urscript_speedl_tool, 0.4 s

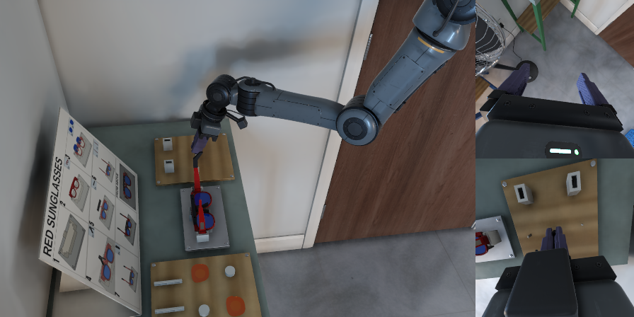R -80 944 968, -34 94 -6, -16 0 99, 7. L 408 771 289, -35 85 39, 78 3 63, 94. Base. Camera 1811, 3 71 70, 100 -4 0

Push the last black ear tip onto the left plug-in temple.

speedl(in_tool([0.069, -0.069, -0.178, 0.00, 0.00, 0.00]), a=5) # right
rq_move(255) # right
speedl(in_tool([0.000, 0.000, 0.000, 0.00, 0.00, 0.00]), a=5) # left
rq_move(0) # left
set_base([0.000, 0.000, 0.000])
